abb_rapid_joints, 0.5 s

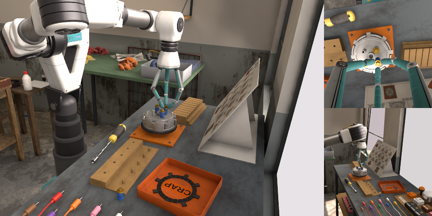R joints 116 25 -100 114 108 -81 30, 506 8 116, 0 0 -100, 56 83 0, 17, tips 0 -15 200, 13 7 199, -13 7 200. Torso joints 296. Base. Camera 848 -803 482, -37 84 -40, 91 42 4
MoveAbsJ [116.2,24.9,-100.4,114.3,107.5,-81.4,30.0], vmax, fine, tool0;
g_MoveTo 16.9;
Set_thumb [0.0,-15.0,199.8];
Set_index [12.8,7.5,199.3];
Set_middle [-12.8,7.0,199.6];
Set_torso [296.4];
Set_base [0.0,0.0,0.0];

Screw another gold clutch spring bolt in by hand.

MoveAbsJ [109.8,25.9,-93.9,114.8,103.2,-87.0,-47.2], vmax, fine, tool0;
g_MoveTo 17.1;
Set_thumb [0.0,-14.2,199.6];
Set_index [13.0,7.5,199.2];
Set_middle [-13.2,7.1,199.7];
Set_torso [299.4];
Set_base [-0.1,-0.2,0.0];
